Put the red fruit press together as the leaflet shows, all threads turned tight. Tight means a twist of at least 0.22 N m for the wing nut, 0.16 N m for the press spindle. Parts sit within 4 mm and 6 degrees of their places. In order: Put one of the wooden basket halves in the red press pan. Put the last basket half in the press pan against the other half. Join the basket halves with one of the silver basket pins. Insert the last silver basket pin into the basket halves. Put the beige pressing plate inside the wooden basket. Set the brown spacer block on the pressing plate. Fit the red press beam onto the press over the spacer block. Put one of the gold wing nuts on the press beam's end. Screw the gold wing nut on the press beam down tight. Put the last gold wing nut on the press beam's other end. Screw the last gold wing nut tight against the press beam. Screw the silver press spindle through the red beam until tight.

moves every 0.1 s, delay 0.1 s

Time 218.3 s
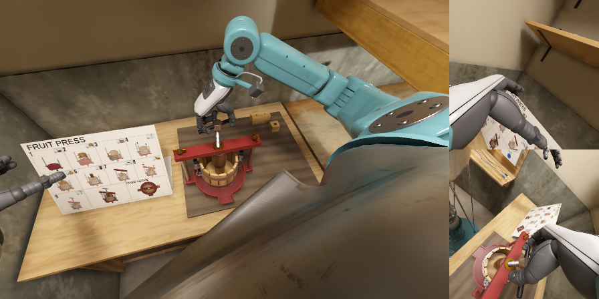C555 R495599341525597504405526484036t515511625i516579625m506544574e572573333 L412577293524532592597499474096t515512623i521394624m504394625e437610188 E461555

R512501542500498500500
R532500529i499502500
R543500511
R541501488501500500500
R531501470
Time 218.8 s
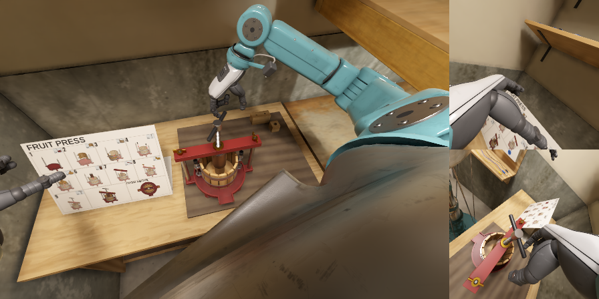C555 R507599354525597505405526482038t515511625i515584625m506544574e576568333 L412577293525532591597499474096t515512623i521394624m504394625e437609188 E461555

R511501459i501498500
R490501458i501498500
R470501470
R458501488
R461501507
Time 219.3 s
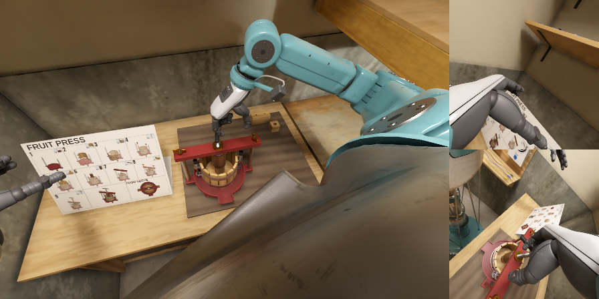C555 R504600337525597505405526482036t515511625i515580625m506544574e583567330 L412577293524532592597499474096t515512623i521394624m504394625e437610188 E461555

R471500521
R485500523
R496501518500500502500i500502500
R502503508499500508500
R505505500498500514500e526504486
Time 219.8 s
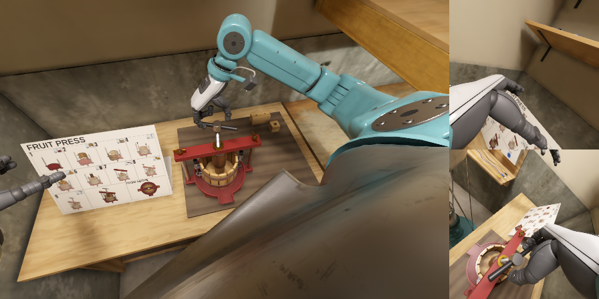C555 R494600345523597504405524481037t515511625i516582625m506544574e568572334 L412577293525532592597499474096t515512623i521394624m504394625e437610188 E461555

R506506496497500517500e531505481
R505505497497500516500
R503503499498500510500
hold
hold
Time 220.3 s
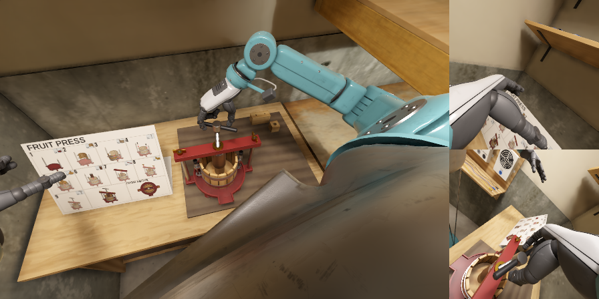C555 R495603344500600500402500481037t515511625i516582625m506544574e581574326 L412577293525532592597499474096t515512623i521394624m504394625e437609188 E461555

hold
R500500500500507500500
R500500500500515500500
R500500500500524500500
R499500500500532500500
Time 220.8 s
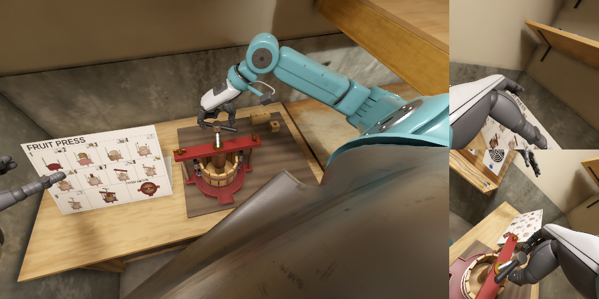C555 R495603344500600500400500496037t515511625i516582625m506544574e583574325 L412578293525532592597499474096t515512623i521394624m504394625e437610188 E461555

R500500499500536500500i499500500
R500500500500537500500e496514492
R499500500500537500500
R499500500500536500500t501501499
R500499500500532500500t502501499
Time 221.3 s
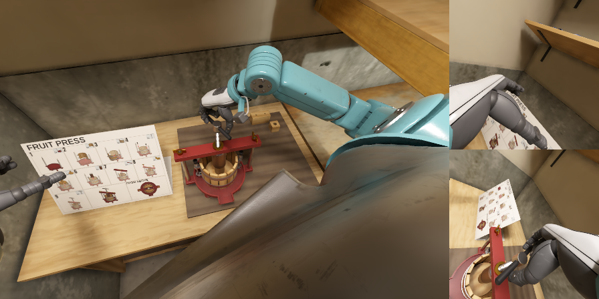C555 R495603344500600500419500558038t514511625i515583625m506544574e583579321 L412577293525532591597499474096t515512623i521394624m504394625e437610188 E461555

R500500500500526500500
R499500499500521500500t504501500
R499500500500519500500
R500500500500516499500t506502501
R500500499500512499500t507502501i499499500
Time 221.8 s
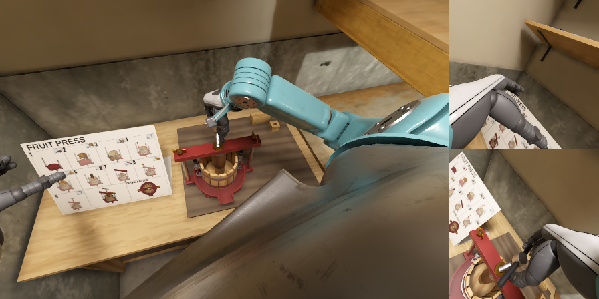C555 R495603344499600500450500587038t512510624i516583625m506544574e573587320 L412577293524532592597499474096t515512623i521394624m504394625e437610188 E461555

R499500499500507500500t507502501
R500500500t509502500
R500500500500500500500t508502500
Rt506505500i499495500m500500499
Rt505509500i499490499m500500497
